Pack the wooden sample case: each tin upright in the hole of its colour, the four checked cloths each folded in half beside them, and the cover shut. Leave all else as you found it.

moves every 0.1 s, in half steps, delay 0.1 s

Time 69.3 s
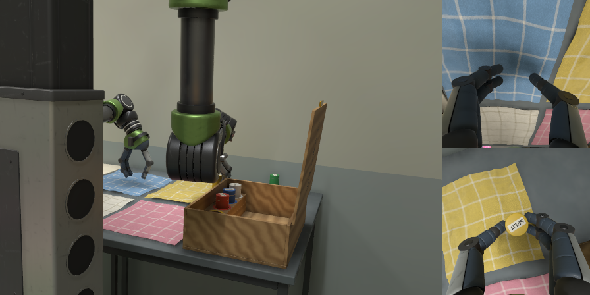C510 R498586561526586545586500448027t500478645i512521646m488522647e487544437 L428592587500600500593500464044t500531646i512470647m488470647e391538505

hold
R502496497e503490531 L502494497e505480532
R502484497e503480531 L502482497e505468532
R502468497e503464531 L500468496e505452532
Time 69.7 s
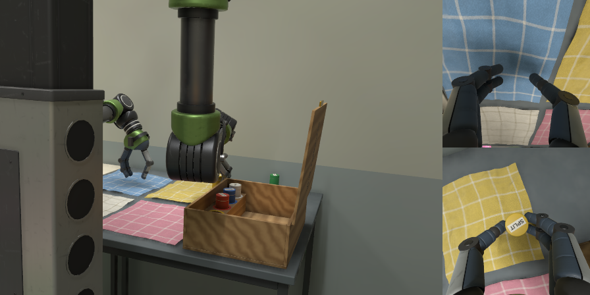C510 R498586561526586545586500448027t500478645i512521646m488522647e487543437 L428591587500600500593500464044t500531646i512470647m488470647e391537505

R500454496e503452531 L500454496e505440532
R500442496e505444532 L500442496e505434532
R500436496e504442534 L500436496e505432532
R502436497e504442534 L502436497e505432532
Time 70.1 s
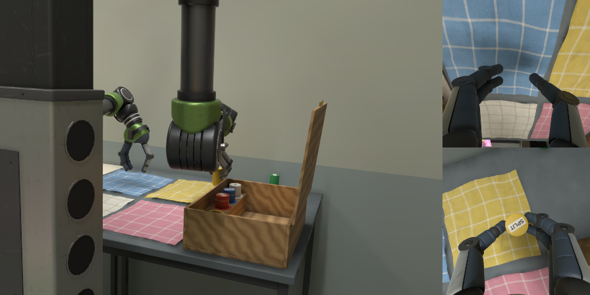C510 R498577561526585545586500448027t500478645i512521646m488522647e487535437 L428583587500600500593500464044t500531646i512470647m488470647e391529505

R502442497e504444534 L502440497e507432533
R502448497e504444534 L502446497e506432535
R501450498e504444534 L502448497e506432535
R502448497e504444534 L500448496e504432534
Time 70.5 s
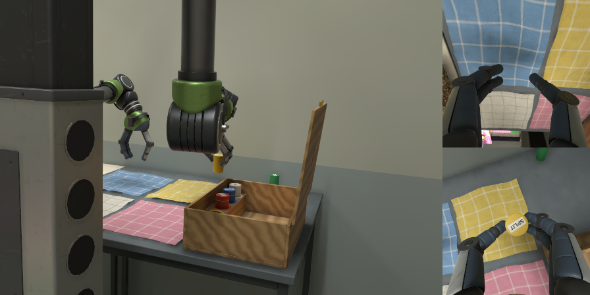C510 R498568561526585545586500448027t500478645i512521646m488522647e487526437 L428573587500600500593500464044t500531646i512470647m488470647e391520505

R500448496e504444534 L500446496e504432534
R500448496e504444534 L500446496e506432535
R500450496e504444534 L502448497e506432535
R502448497e505444537 L502448497e506432535
